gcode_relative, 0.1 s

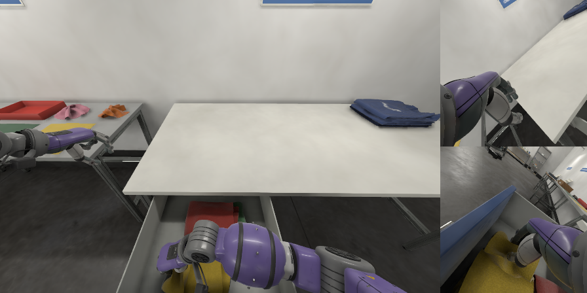R 287 135 698, -1 -3 -100, 0 100 -3, 6, tips 17 39 123, 23 60 125, 6 59 124, -10 43 56. L 522 378 963, 24 -9 -97, -91 33 -26, 32, tips 15 -23 124, 23 -70 126, 6 -71 125, -10 -40 66. Base. Head 0 40. Camera 182 0 1289, 76 0 -65, 0 -100 0

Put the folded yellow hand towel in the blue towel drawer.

T1 G91 G1 X0.1 Y3.0 Z-0.6 A0.0 B0.0 C0.0 S0.0
T2 G91 G1 X0.0 Y0.0 Z0.0 A0.0 B0.0 C0.0 S32.4
